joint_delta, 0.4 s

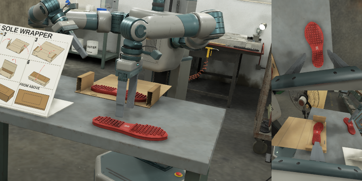R joints 87 38 -73 105 -58 73 -44, 527 -26 969, -24 65 -72, 94 35 0, 0. L joints 109 39 -116 63 -70 84 -50, 741 401 894, 0 0 -100, 93 36 0, 95. Torso joints 560. Base. Camera 1619 1090 1278, -77 -57 -27, -62 78 12

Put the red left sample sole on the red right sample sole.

R500499500499500500500501 L473501500505491474495500 B500500500
